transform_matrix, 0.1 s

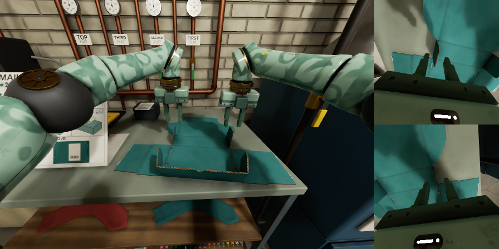R 705 -125 942, 6 0 -100, -1 -100 0, 36. L 708 96 948, 4 -1 -100, -1 -100 1, 36. Base. Head 5 28. Camera 279 8 1155, 88 8 -47, 9 -100 0
right matrix: 0.998 -0.006 0.063 0.705 -0.006 -1.000 0.002 -0.125 0.063 -0.002 -0.998 0.942; gripper: 0.036
left matrix: 0.999 -0.014 0.041 0.708 -0.013 -1.000 -0.007 0.096 0.041 0.007 -0.999 0.948; gripper: 0.036
base: 0.000 0.000 0.000
head: 0.086 0.489

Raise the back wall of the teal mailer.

right matrix: 0.998 -0.006 0.056 0.713 -0.006 -1.000 0.001 -0.120 0.056 -0.001 -0.998 0.912
left matrix: 0.999 -0.014 0.041 0.709 -0.013 -1.000 -0.008 0.096 0.041 0.007 -0.999 0.947
